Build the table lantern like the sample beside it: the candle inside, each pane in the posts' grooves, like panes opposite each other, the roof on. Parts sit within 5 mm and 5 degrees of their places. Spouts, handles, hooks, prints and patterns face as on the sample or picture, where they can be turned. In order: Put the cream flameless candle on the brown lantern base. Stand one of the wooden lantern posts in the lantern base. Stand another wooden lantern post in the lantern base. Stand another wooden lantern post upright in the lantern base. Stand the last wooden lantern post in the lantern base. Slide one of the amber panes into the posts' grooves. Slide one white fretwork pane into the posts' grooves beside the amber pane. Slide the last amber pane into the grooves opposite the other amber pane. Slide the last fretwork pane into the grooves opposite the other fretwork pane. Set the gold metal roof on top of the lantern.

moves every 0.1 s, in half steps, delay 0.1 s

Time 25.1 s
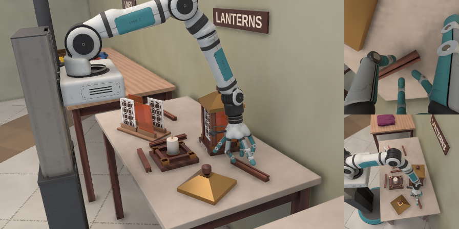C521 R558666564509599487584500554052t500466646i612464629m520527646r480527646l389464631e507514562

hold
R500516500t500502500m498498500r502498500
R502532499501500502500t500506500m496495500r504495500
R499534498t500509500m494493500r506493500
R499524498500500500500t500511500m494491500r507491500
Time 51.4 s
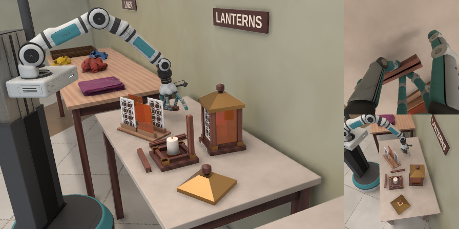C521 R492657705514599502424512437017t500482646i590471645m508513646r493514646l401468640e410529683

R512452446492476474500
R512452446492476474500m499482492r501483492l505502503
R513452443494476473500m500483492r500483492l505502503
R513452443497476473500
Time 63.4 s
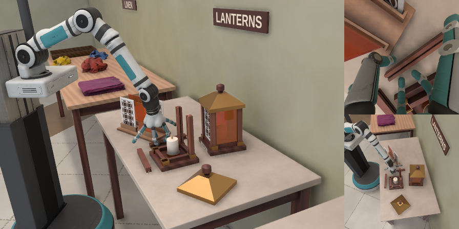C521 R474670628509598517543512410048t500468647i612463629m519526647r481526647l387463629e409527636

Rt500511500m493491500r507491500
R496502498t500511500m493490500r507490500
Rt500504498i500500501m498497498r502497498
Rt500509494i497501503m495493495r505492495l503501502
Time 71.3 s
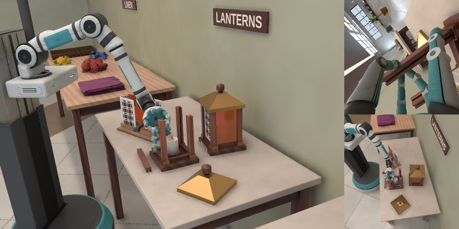C521 R481634573531520407595501532022t500480647i595469643m511515646r489514646l403469642e413533642

Rt500500499i502499499m502501499r499501499l498499499
Rt500495500i505498496m504505500r496505500l493498496
Rt500490500i510496493m507509500r493510500l488496492
Rt500487500i514495489m507510501r492511500l485495489
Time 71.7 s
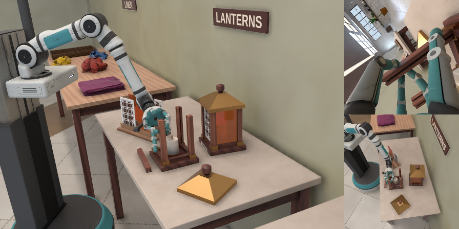C521 R481634573531520407595501532027t500478646i595469643m513517646r487516646l405470644e413533642

Rt500491500i513496490m505508500r495509500l490496492
Rt500496500i508497493m503505500l495498496
R499496498i507498494l496499497
R499482498i504499496m501501501l496499497
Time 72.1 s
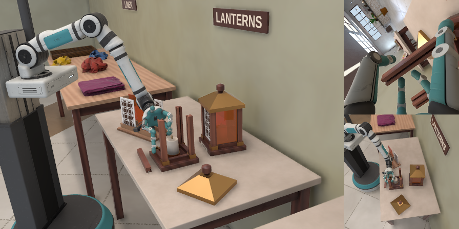C521 R481634573531520407595501532051t500466646i608465633m520526646r480527646l393465635e413533642

R497466499l496499496
R497452499l496499496
R500442500l497499497
R508444502
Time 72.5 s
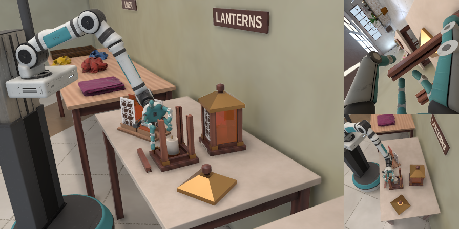C521 R481628573531520407595501532053t500465646i612464630m521528647r480528646l390464631e411527642

R519454504
R531476506
R534498508
R523514506
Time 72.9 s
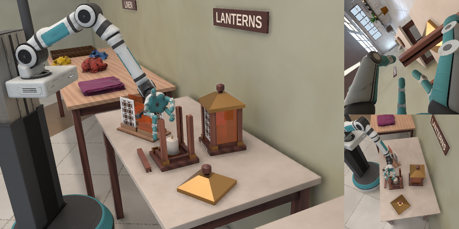C521 R484619574531520407595501532053t500465646i612464629m520528647r480528646l388464630e409522644

R507518503
R497518499
R496522501t500500501
R497522499
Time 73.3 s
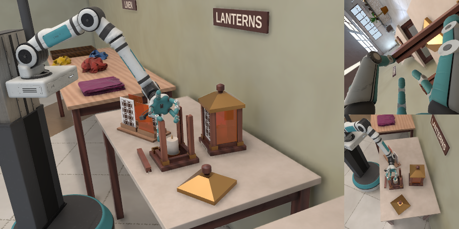C521 R489622575531520407595501532053t500466646i612464629m520528647r480528646l388464630e411527645

R497524499
R496526498
hold
Rt500501500
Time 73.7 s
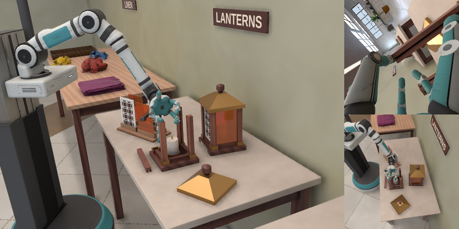C521 R489623576531518407595502532053t500465647i612464629m521528647r480528646l388464630e412529645

hold
R494522499
R493514497
R493504497
R495492496t500501500
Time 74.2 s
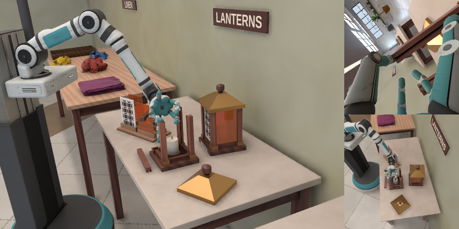C521 R489623576531518407595503532053t500466647i612464629m521528647r480528646l388464630e412529645

R495478496
R488466496
R482462498504500499500
R477464498517502503500
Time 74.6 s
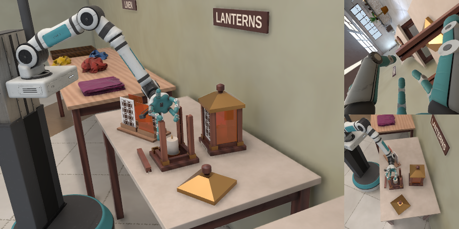C521 R489620575531520407595501532052t500466647i612464629m521528647r480528646l388464630e410524645

R475464495530502509500t500499500
R474466493537502512500
R471468493538502510500
R467474491538502510500
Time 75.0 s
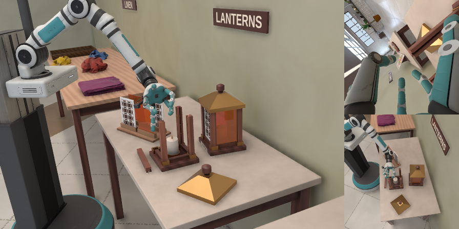C521 R483612575528539412595501531053t500466647i612464629m521528647r480528646l388464630e401510644

R466482489537502512500
R466492485537500512500
R467498483537500512500
R467506483537502512500
